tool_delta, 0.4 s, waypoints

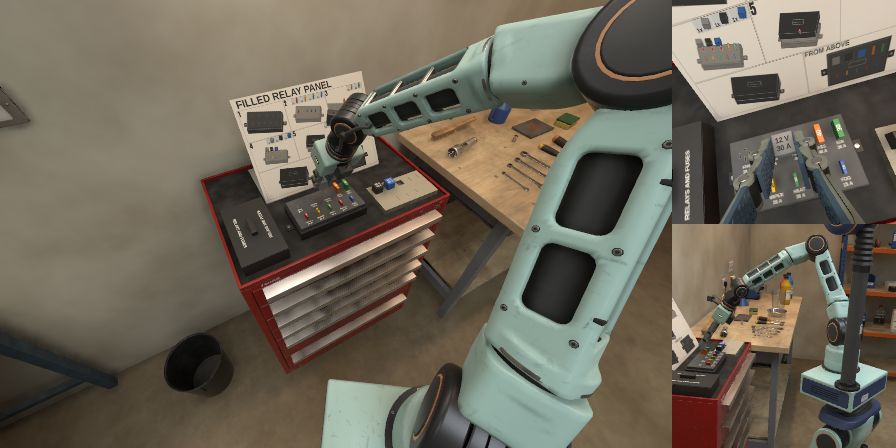R -36 483 577, -24 85 46, 88 0 48, 25. Camera 609, 0 76 65, 100 0 0

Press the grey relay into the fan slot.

R499429517500500500475
